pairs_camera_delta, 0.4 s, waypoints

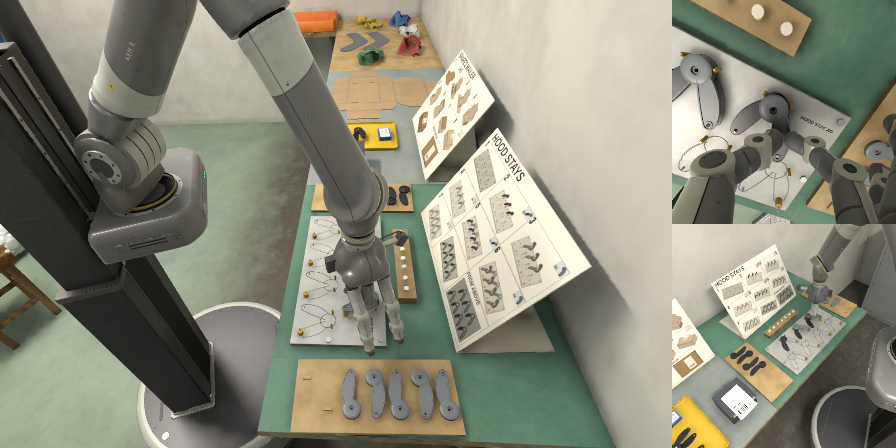R 52 159 742, 7 75 66, 35 60 -72, 0, tips 0 -13 176, 30 110 167, 0 10 178, -30 110 168. Base. Camera 1485, -6 -73 -68

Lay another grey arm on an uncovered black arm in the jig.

position x=+1 y=+6 z=+5 rotation rx=+0.0 ry=+0.4 rz=+0.3 grip=-1 thumb thumb_x=+0 thumb_y=+3 thumb_z=-1 index index_x=+0 index_y=+0 index_z=+0 middle middle_x=+0 middle_y=-4 middle_z=-2 ring ring_x=+0 ring_y=+0 ring_z=-1 | base forward=+0 left=+0 turn_left=+0.0
